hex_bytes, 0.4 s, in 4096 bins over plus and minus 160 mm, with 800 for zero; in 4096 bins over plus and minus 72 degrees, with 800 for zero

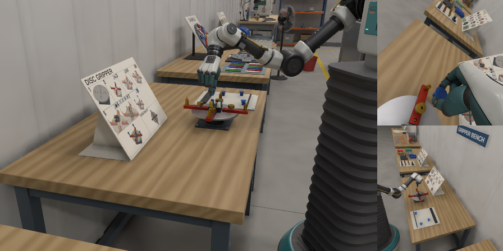R 93 346 1252, 0 100 -5, -38 -5 -92, 1, tips 16 36 124, 16 59 125, 7 45 63, -10 43 56, -22 42 51. Base. Camera 1327, 0 36 93, 100 -1 0

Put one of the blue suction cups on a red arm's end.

8439789B07FA7FF7FDFFF800800800800800800800800800800800800800800800800800800
